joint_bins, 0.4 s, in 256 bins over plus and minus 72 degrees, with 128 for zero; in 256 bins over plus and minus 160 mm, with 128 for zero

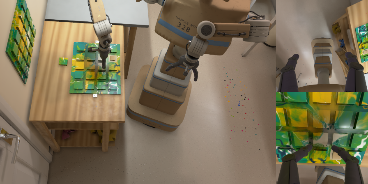R joints 89 73 -108 115 -72 -9 -69, 287 -435 58, 0 0 -100, -94 -35 0, 53, tips 0 -35 146, 0 35 147. L joints 131 -12 -107 81 -70 43 -86, 346 -3 295, 0 0 -100, 0 -100 0, 126, tips 0 75 146, 0 -74 147. Torso joints 525. Base. Camera 1048 -154 1328, -45 -2 -89, -31 94 14

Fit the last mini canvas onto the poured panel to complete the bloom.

128 132 130 82 130 143 82 108 128 128 128 128 128 128 128 128 128 128 128 128 128 255 128 128 128 128 128 128 128 128 128 128
